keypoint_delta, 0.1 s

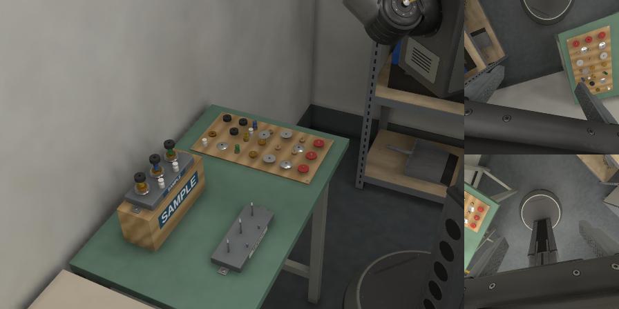R 557 646 1512, 0 100 0, 93 0 37, 110. L 332 671 1487, 5 100 0, -86 5 -51, 110. Base. Camera 1125, -3 64 77, 100 5 0

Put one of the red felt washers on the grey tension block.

R499500500501501500501500500 L489510505530503479500493518 B500500500
